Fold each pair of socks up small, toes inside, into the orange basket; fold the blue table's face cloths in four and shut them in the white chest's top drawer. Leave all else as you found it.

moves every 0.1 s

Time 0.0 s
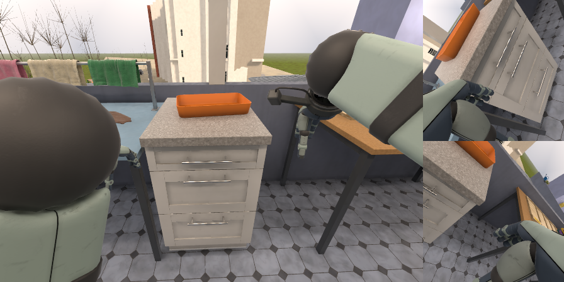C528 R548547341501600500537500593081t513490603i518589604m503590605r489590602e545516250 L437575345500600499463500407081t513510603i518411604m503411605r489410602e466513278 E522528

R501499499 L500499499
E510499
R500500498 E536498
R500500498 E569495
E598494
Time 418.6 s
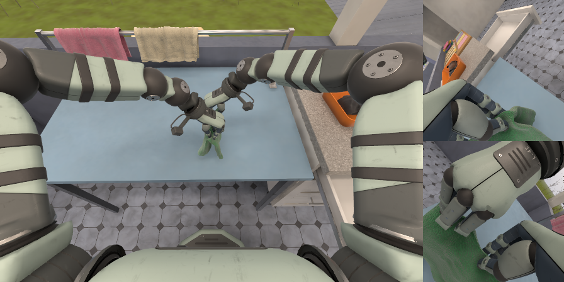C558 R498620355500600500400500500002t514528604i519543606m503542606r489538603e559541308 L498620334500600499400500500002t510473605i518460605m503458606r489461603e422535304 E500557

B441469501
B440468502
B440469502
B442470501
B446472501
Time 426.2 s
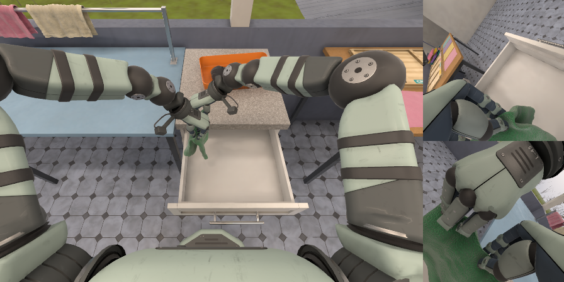C558 R484621356491600502400491500002t514528604i519544606m503542606r489538603e555545307 L483621335490600502400490500002t510474605i518460605m503458606r489462603e419532297 E500557

R477502500502501506500 L477503499502500506500
R477503499502501505500 L476504499502500506500
R477504499502500506500 L476504499502500506500
R477506500502500506500 L476504499502500506500
R476508500502500507500 L475508500502500507500
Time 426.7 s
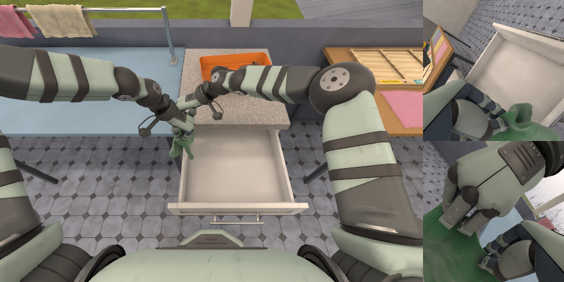C558 R471623356480598505402480500002t514529604i519544606m503543606r489538603e550552310 L470623335481598506402481500002t510474605i518460605m503459606r489462603e416529294 E500557

R475512500503500508500 L474513500502499508500e498502500
R477517500503499508500 L476516500503499508500e499505503
R480520500503499508500 L480519499503499508500
R489522499503499508500 L489521499503499508500
R499523499503500508500 L498523499503499508500t508458477
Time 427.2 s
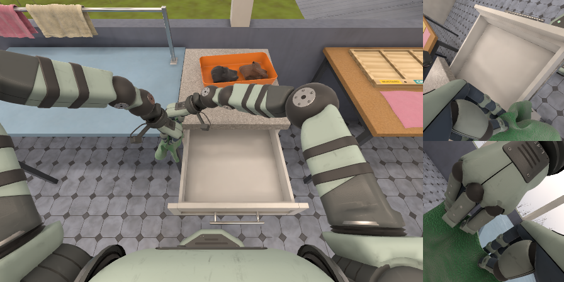C558 R459632357467594509406467498002t514529604i519545606m503543607r489538603e546564312 L459633336467594509406467498002t510474605i518461605m504459605r489462603e417530295 E500557

R508524500504500508500 L507524499503499508500
R512525500504499508500 L511525499503499508500
R513523500503499506500 L514522500503500506500m501513493
R514519500502500504500 L515518500503500504500
R515515499502500503500 L516515499503499503500
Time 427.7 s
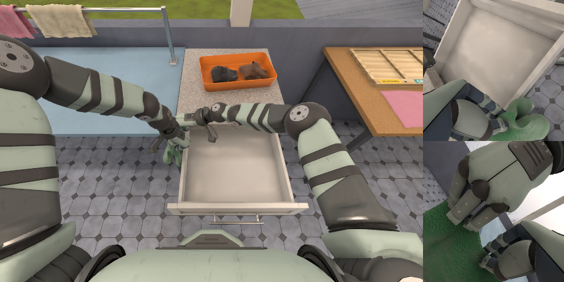C558 R463645357456589514410456495002t514530604i519545606m503543607r489538603e549577312 L463645336456589514410456495002t510474605i518461604m504459605r489462603e428536302 E500557

R517513499502499502500 L517514499502499502500
R518511499502499502500 L519511499502499502500
R519510500 L519509499
R518508500501500502500 L519507499502500501500
R516506500 L517505499
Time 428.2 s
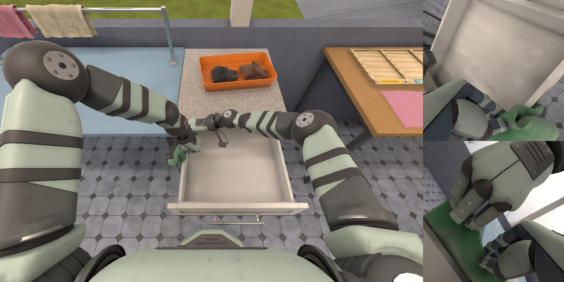C558 R472651357453587516412453493002t514530604i519545606m503543607r489538603e555582311 L472651337453587516412454493002t510474605i518461604m504459605r489462603e438541306 E500557

R510503499501500501500 L510502498501500501500
hold
L501499499
L500499499
hold
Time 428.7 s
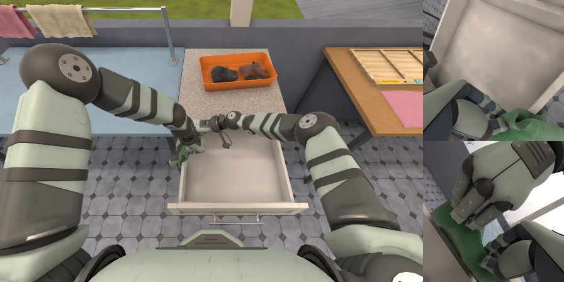C558 R475652357452586516412453493002t514530604i519545606m503543607r489538603e557583311 L474652337452586517412453493002t510474605i518461604m504459605r489462603e441542307 E500557

hold
hold
hold
hold
hold
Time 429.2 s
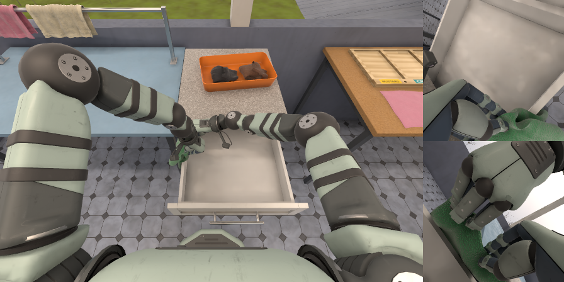C558 R475652357452586516412453493002t514530604i519545606m503543607r489538603e557582311 L474652337453586517412453493002t510474605i518461604m504459605r489462603e441542307 E500557

R503501500 L503501499
R507504500 L507504499
R510506500501500500500 L509506498
R510507499 L510507498
R511508499 L511508499501499500500
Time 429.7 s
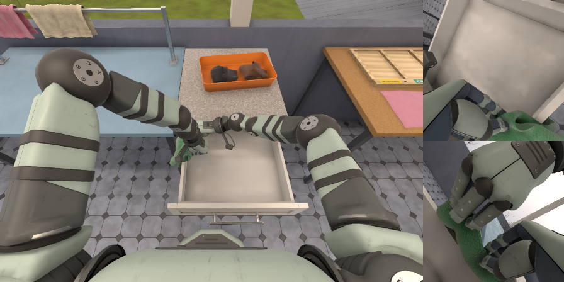C558 R479655358452586517412453493002t514530604i519545606m503543607r489538603e558584310 L478655337452586517412453493002t510474605i518461604m504459605r489462603e444544308 E500557

R512509500e505512497 L512508498
R512509499501500500500e506512497 L513509498
R513510499e505511497 L513510499
R513510499e503511497 L513510498501500500500
R514511500e503512496 L513510498
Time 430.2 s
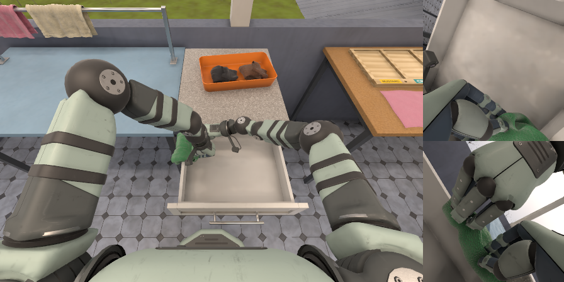C558 R485660358452586517412453492002t514530604i519545606m503543607r489538603e562588309 L485660337452586517412453492002t510474605i518461604m504459605r489461603e449549309 E500557

R513510500501500500500e503512496 L513511498
R513511499 L514512498501499500500
R514511499501499500500 L514512498501499501500
R514512499501499501500 L514511498
R513512499 L513511498500500502500
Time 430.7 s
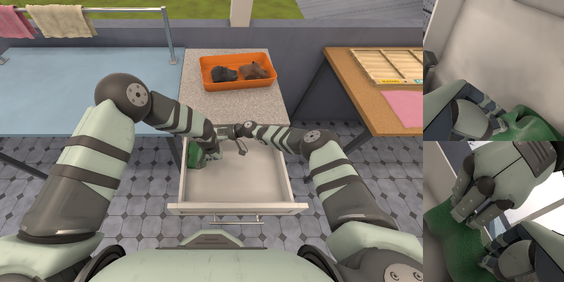C558 R492666358451586518413452491002t514530604i519545606m503543607r489538603e564594307 L492667337451586518413452491002t510474605i518461604m504459605r489461603e457556310 E500557

R513512499500500502500 L513512498e514517500
R512511499500500502500 L513511498501499502500e512518500
R512511499 L512511498e513516499
R511510499501500502500 L511510498500500502500
R510510499 L510510498
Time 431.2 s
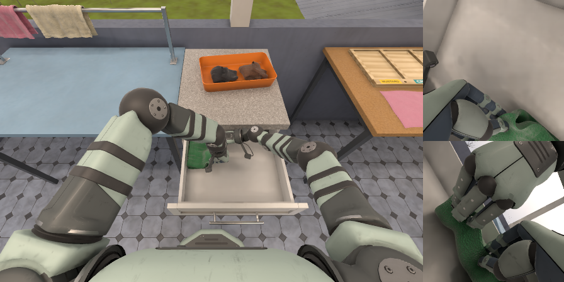C558 R499673358449584518414449491002t514530604i519546607m503543607r489538603e564602303 L498673337448584517414449491002t510474605i518461604m504459605r489461603e464563309 E500557

R509509499 L510510497
R508507499 L509508498
R507506499 L508507498
R506506498 L506506497e504512499
R503503498 L503504498e501509500
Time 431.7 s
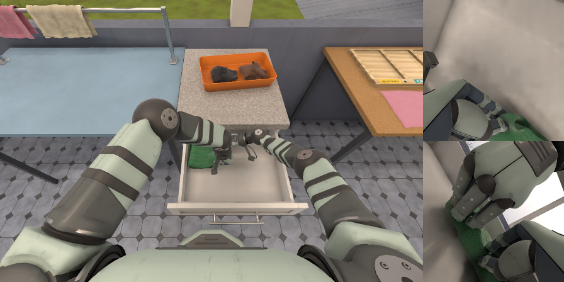C558 R503677358448584518414449491002t514530604i519546607m503543607r489538603e563608300 L503677337448584517414449491002t510474605i518461604m504459605r489461603e468569308 E500557

L500501498501499500500e499505501
Le500502500
L499499498
hold
R499499498
hold
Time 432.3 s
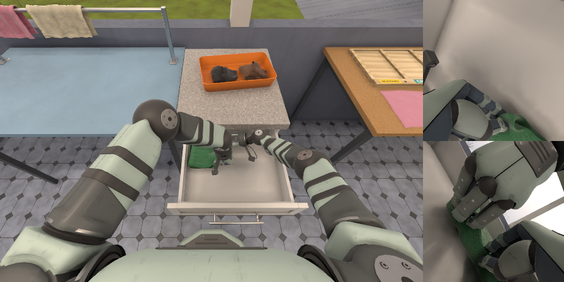C558 R503677358448584518414449491002t514530604i519545607m503543607r489538603e563608300 L503678337448584517414449490002t510474605i518461604m504459605r489461603e468570308 E500557

hold
R499498499
Rt504536480 Lt508458477
Rt503530485i496478489m501489493r500503500 Lt507464483i498515492m501508495r501502498
Rt500512496i498494497m500502498r499511500 Lt504483494i500499498m500496498r500493500
Rt498495500i499509500m500512500r500514500 Lt502500499i500486502m499487500r499483501
Rt498491500i499510498m499512499r500513500 Lt502504500i500483501m498488500r500485499
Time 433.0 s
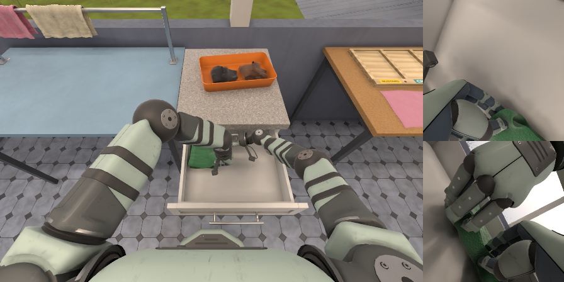C558 R504677358449584518414449491010t514529604i518551607m503551607r489549602e564608300 L503678337448584517415449490009t511473604i518452606m504450605r488450604e468570308 E500557

Rt498489501i499509498m500510498r501508499 Lt503506500i499485500m498488500r501489498
Rm500504498r500506500 Lt502506500m499494500r501495499
Rt500498500i500502500m500501499 Lt501502500i500498500m500498500r501498500
Ri500499500m500499500r500502500
Li500502500
Rt500501500
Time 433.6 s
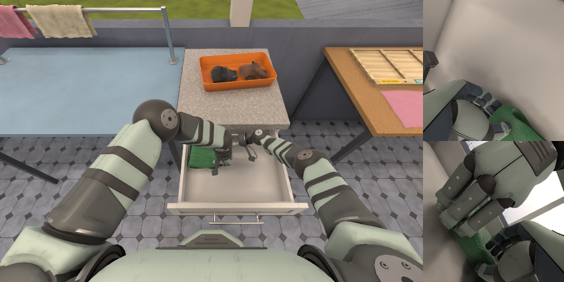C558 R503677358448584518414449491023t513521604i518557605m503557605r489557602e563608300 L503677337448584517415449490023t513479605i517443605m504443605r490443602e468570308 E500557

R501498498 L501498499i500501500
R504496498500499500500 L504497499500501501500e503504499
R507496499 L507496499e502506498
R508496499 L509497498e503507499
R509496498 L509497499
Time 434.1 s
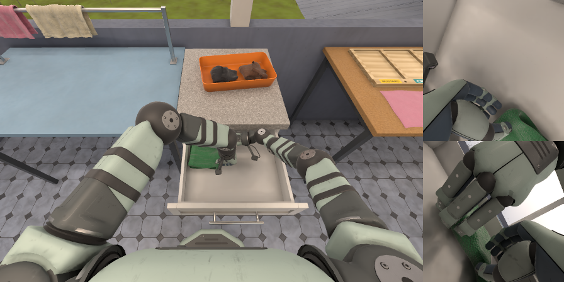C558 R507676358448584517415449490022t513522604i518557605m503557605r489557602e565607300 L506676336447583518415448491023t513478605i517444605m504443605r490443602e469571308 E500557

R511495498 L510496499
R511495498 L511495499
R511494498 L511494499
R510492498 L509493498500500499500e502504500
R508491498500500499500 L508492498e499505501
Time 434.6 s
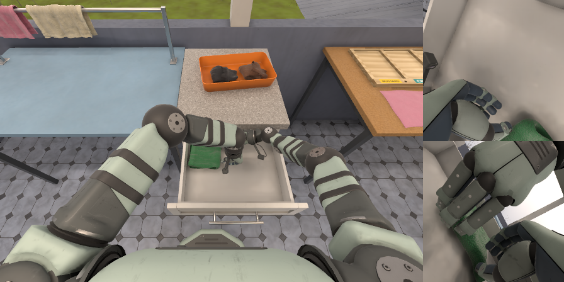C558 R513673358448584518414449490022t513522604i518557605m503557605r489557602e570605300 L512674336448584518415449491023t513478605i517444605m504443605r490443602e472571306 E500557

R506490498499500498500 L506492498499500498500e499501501
R505489498499500498500 L506490498499501498500
R505489497499501498500 L504489499499501498500
R504489497 L504490498499500498500
R503489498499500499500 L503490498499500498500
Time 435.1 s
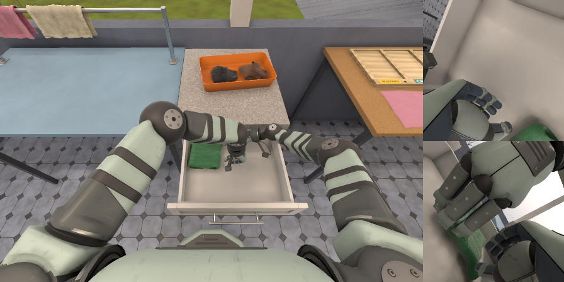C558 R516669357451585517413452492022t513522604i518557605m503557605r489557602e575597302 L515669336451586516413451492023t513478605i517444605m504443605r490443602e471570307 E500557

R502491497499500498500 L501490498
R500493497 L500494499500500499500
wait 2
L499499499
hold
R499499499
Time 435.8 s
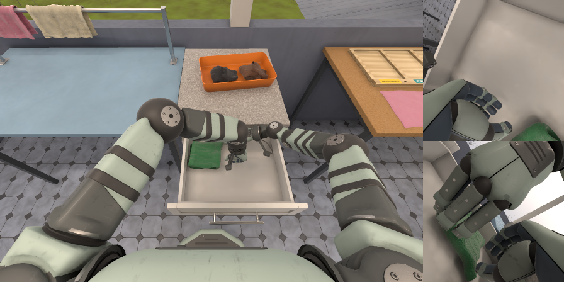C558 R516667357452586516412453492022t513522604i518557605m503557605r489557602e577593303 L516667336452586516412452493023t513478605i517444605m504443605r490443602e470568307 E500557

R500495499t500496500i500503500m500504500r500504500 L497495498499500499500t499502500i500497500m500497500r500497500
R502484498498500498500t500493500i500507500m500507500r500507500 L492485497498499496500t499506500i500494500m500494500r500494500
R504474497496501496500t500490500i500510500m500510500r500510500 L487476497496499494500t500509500i500491500m500491500r500491500
R505468496494502495500t500489500i500511500m500511500r500511500 L483471497495499492500t500511500i500489500m500490500r500490500
R505467496494501495500t500488500i500511500m500511500r500511500 L482469496495498492500t500511500i500489500m500489500r500489500
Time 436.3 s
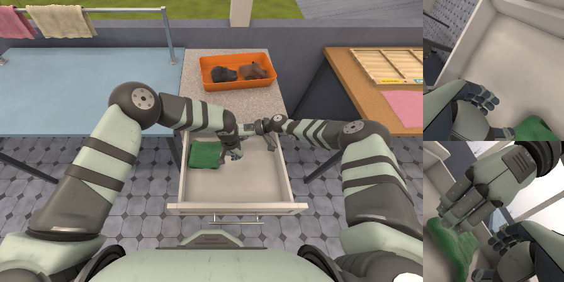C558 R519656356457590511410457497045t513511604i518568605m503569605r489569602e580581304 L511657335460591510408461494043t513488605i518432606m504432605r490432602e460560310 E500557

R506466497494501494500t500488500i500511500m500511500r500511500 L482468497494498491500t500512500i500489500m500489500r500489500
R506466496493502494500t500491500i500508500m500508500r500508500 L482468498493498491500t500510500i500491500m500491500r500491500e459487502
R506467497493503494500r500505500 L481468500493498490500m500494500
R505468498494506495500i500502500 L480469501495496490500
R504469498496510497500 L480471502498492492500
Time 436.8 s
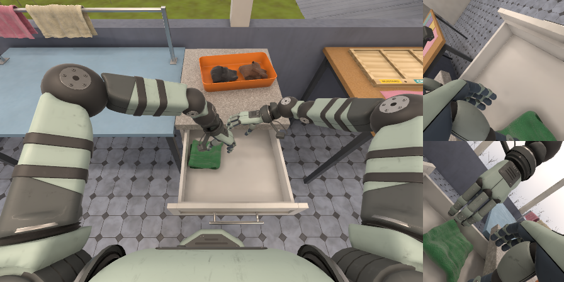C558 R523639354467594503406466508066t512500604i518578605m503578605r489579602e584562302 L502641334476597499403476492066t512500605i518422606m504422605r490421602e438552310 E500557

R505471498498513498500 L480472503501488494500
R505471498499515498500 L479472504502486494500
R505472498500515498500 L479473505503485494500
R505473499500515497500e511478484 L478473506503485494500
R505474501499516497500 L477475505502485494500
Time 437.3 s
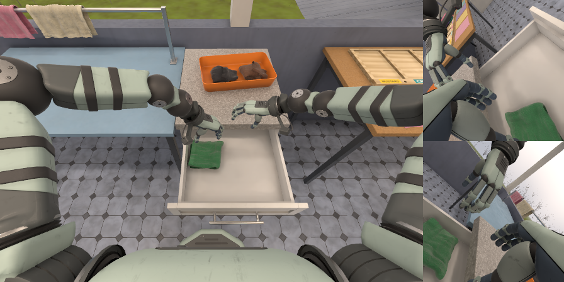C558 R526624355472596510411470534066t512500604i518578605m503578605r489579602e591547294 L491626337488599498407488466066t512500605i518422606m504421605r490421602e420544304 E500557

R505474502499516498500 L477475506502484494500
R504475501499516498500 L478475506503484494500
R504475501499517497500 L479476506503484494500
R503475502499517497500 L479477506503484494500
R501476502500516498500 L481477505503485494500e477499485
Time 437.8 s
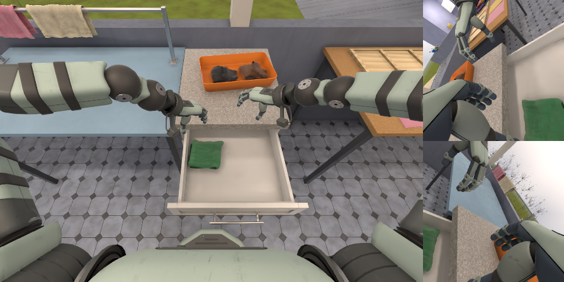C558 R529611356480597516425475561066t512500604i518578605m503578605r489579602e593535286 L481613341500600502421501439066t512500605i518422606m504421605r490421602e405541295 E500557

R500477502500516499500 L483477505503485494500
R500477502499517499500 L485477506503484496500
R500478502499517499500 L488477507503483498500
R500478502500516500500 L490478508504483498500
R499479501500516500500 L491479509504484499500
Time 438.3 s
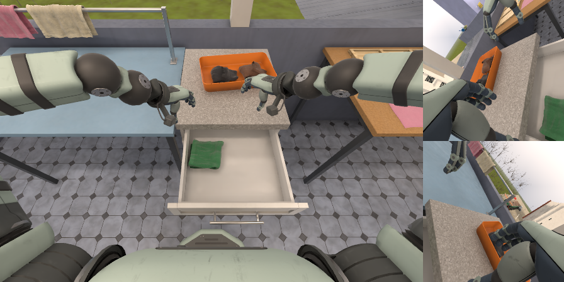C558 R529600358487597520447476581066t512500604i518578605m503578605r489579602e589525281 L474602346505600509443510419066t512500605i518422606m504421605r490421602e400537289 E500557

R499480502499516499500 L491479510503484499500
R498480502499515499500 L493480511503484499500
R498481503500515500500 L494481512503485499500
R498483502500515500500 L496482512503486499500
R498484502500514500500 L497482512503486499500
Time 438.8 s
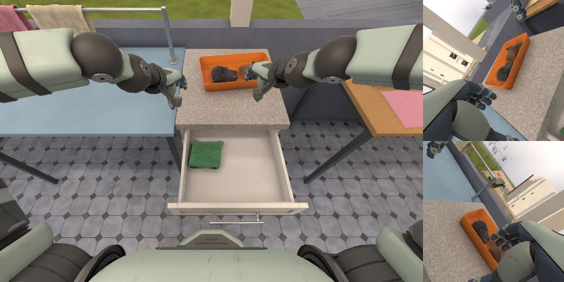C558 R528590360493597522471477593066t512500604i518578605m503578605r489579602e580516278 L471592353504599515468515407066t512500605i518422606m504421605r490421602e404530288 E500557

R498485502500513500500 L498484512503486499500
R497486502499512500500 L498485512503487499500
R497487502499512499500 L499486512503488499500e515495506
R497488502500511499500 L500487511503489499500
R496489502500510500500 L500489510502490499500
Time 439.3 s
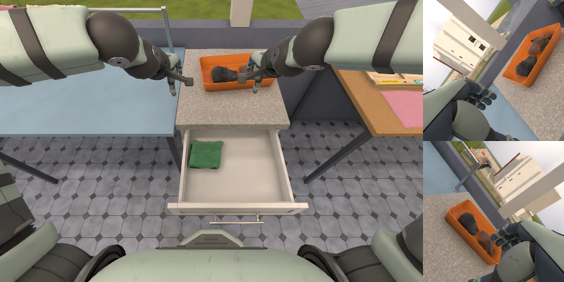C558 R527584362499598522492478597066t512500604i518578605m503578605r489579602e569511277 L470585360502598520490520403066t512500605i518422606m504421605r490421602e412526289 E500557

R497491501500510500500 L501490509502491499500
R498492500500508500500 L501492507502493500500
L500495503501496500500
R500498499500501500500
hold
hold
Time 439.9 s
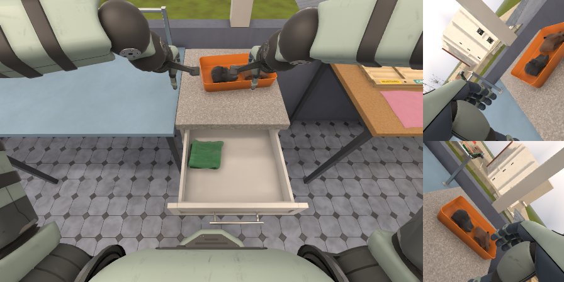C558 R526581362501598522501478598066t512500604i518578605m503578605r489579602e563509277 L470582363500598522499522402066t512500605i518422606m504421605r490421602e417524290 E500557

hold
hold
R501500499 L501499498
hold
hold
R500500499 L501500499
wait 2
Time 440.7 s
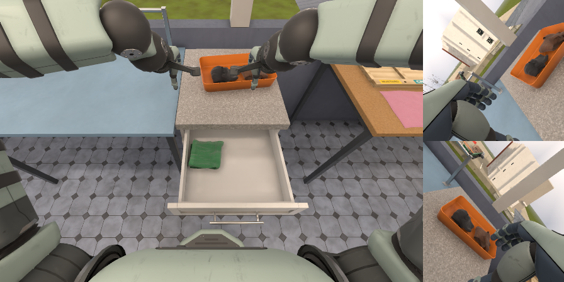C558 R527581362501598522501478598066t512500604i518578605m503578605r489579602e564509277 L470582363500598522499522402066t512500605i518422606m504421605r490421602e417524290 E500557

B500503500
B500509500
B500517500
B501525500
B501533500
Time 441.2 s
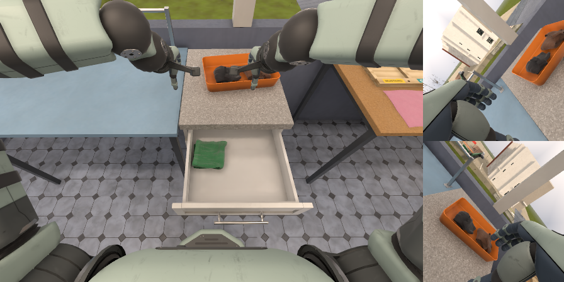C558 R526582362500598522501478598066t512500604i518578605m503578605r489579602e562509277 L470582363500598522499522402066t512500605i518422606m504421605r490421602e416524290 E500557

B501540499
B500546499
B501551499
B501556500
B501560500
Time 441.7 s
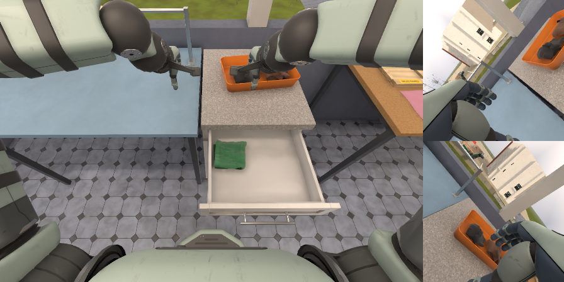C558 R526581362500598522501478598066t512500604i518578605m503578605r489579602e563509277 L470582363500598522499522402066t512500605i518422606m504421605r490421602e417524291 E500557

B501563499
B501565499
B501567499
B501568500
L500499498 B501567500
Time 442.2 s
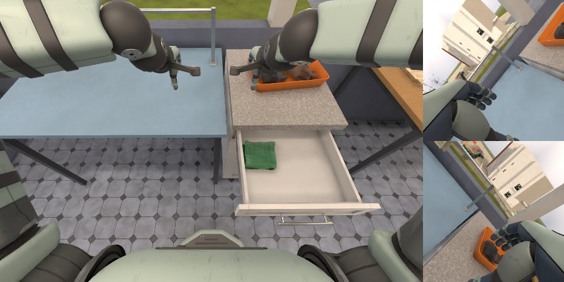C558 R526582362500598522501478598066t512500604i518578605m503578605r489579602e563509277 L470582363500598522499522402066t512500605i518422606m504421605r490421602e417524290 E500557

B501565500
B501563499
B502561499
B501556499
B501551500
